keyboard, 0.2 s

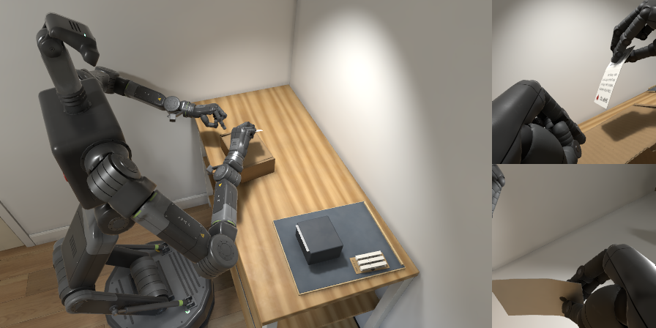R 9 845 983, 59 31 74, -21 -83 51, 0, tips 15 42 124, 24 53 126, 5 52 124, -10 43 56, -22 42 51. L -102 915 1097, 68 67 -31, -71 70 -7, 0, tips 21 -44 80, 17 -46 124, 6 -43 74, -10 -40 66, -23 -39 59. Base. Camera 1048, -1 72 70, 100 1 0

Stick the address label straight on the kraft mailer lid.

R> a11 f12 w29 k7 q5
